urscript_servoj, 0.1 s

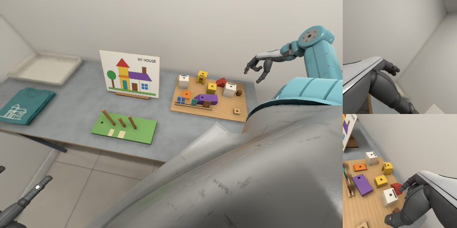R joints -26 49 63 85 75 -85 -16, 243 -647 208, -5 30 -95, 94 -31 -15, 44, tips 15 6 124, 15 88 126, 6 44 74. L joints -36 26 1 131 46 12 52, 366 232 277, 68 -73 -1, -71 -66 -25, 96, tips 15 12 123, 21 -106 124, 4 -106 125. Torso joints 381. Base. Head -38 58. Camera 99 -42 642, 42 -33 -85, -62 -79 0
servoj([-0.4605, 0.8564, 1.1016, 1.4752, 1.3124, -1.4882, -0.2802]) # right
rq_move(138) # right
set_thumb([0.015, 0.006, 0.124]) # right
set_index([0.015, 0.088, 0.126]) # right
set_middle([0.006, 0.044, 0.074]) # right
servoj([-0.6321, 0.4544, 0.0191, 2.2827, 0.8004, 0.2081, 0.9101]) # left
rq_move(0) # left
set_thumb([0.015, 0.012, 0.123]) # left
set_index([0.021, -0.106, 0.124]) # left
set_middle([0.004, -0.106, 0.125]) # left
set_torso([0.381])
set_base([0.000, 0.000, 0.0000])
set_head([-0.6643, 1.0135])

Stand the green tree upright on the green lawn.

servoj([-0.4738, 0.9723, 1.0814, 1.1461, 1.4472, -1.6536, -0.5933]) # right
rq_move(137) # right
set_middle([0.006, 0.044, 0.075]) # right
servoj([-0.6313, 0.4527, 0.0192, 2.2826, 0.8003, 0.2067, 0.9093]) # left
set_base([0.000, 0.000, 0.0002])
